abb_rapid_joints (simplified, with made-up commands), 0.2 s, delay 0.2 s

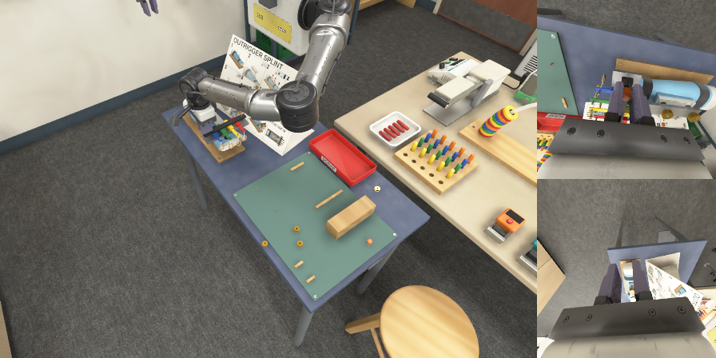R joints 134 74 -124 127 -76 91 -41, 380 -360 341, 0 0 -100, -100 -1 0, 20. L joints 83 36 -94 107 82 -83 68, 487 130 169, 0 0 -100, -7 -100 0, 14. Torso joints 357. Base. Camera 817 871 927, -38 -46 -80, -77 64 -1
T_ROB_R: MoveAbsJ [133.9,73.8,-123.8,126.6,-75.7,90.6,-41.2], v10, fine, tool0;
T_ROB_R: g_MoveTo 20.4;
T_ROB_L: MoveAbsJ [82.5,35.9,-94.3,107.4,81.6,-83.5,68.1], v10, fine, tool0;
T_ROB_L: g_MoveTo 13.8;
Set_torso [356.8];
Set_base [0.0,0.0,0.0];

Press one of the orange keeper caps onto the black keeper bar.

T_ROB_L: MoveAbsJ [81.5,35.8,-94.7,107.0,80.5,-82.7,68.0], v30, fine, tool0;
T_ROB_L: g_MoveTo 0.0;
Set_base [-0.2,0.0,0.0];
